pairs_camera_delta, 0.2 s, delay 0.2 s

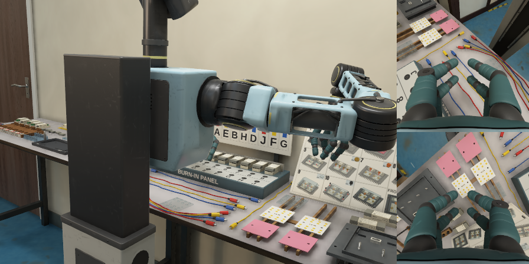R 358 62 1025, -23 96 14, -34 -21 92, 16, tips 19 -16 131, 19 16 131, -19 16 131, -19 -16 131. L 27 81 1269, 21 80 -56, -96 6 -27, 16, tips 19 16 131, 19 -16 131, -19 -16 131, -19 16 131. Base. Camera 504, 3 -98 -22

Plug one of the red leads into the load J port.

R: position x=+0 y=+0 z=+0 grip=+1 thumb thumb_x=+0 thumb_y=+0 thumb_z=+0 index index_x=+0 index_y=+1 index_z=+1 middle middle_x=+0 middle_y=+1 middle_z=+1 ring ring_x=+0 ring_y=-1 ring_z=+1 | L: position x=+44 y=+45 z=+0 rotation rx=-14.9 ry=-23.1 rz=-13.7 grip=+1 index index_x=+0 index_y=+0 index_z=+0 middle middle_x=+0 middle_y=+0 middle_z=+0 ring ring_x=+0 ring_y=-1 ring_z=+1 | base forward=+0 left=+0 turn_left=+0.0
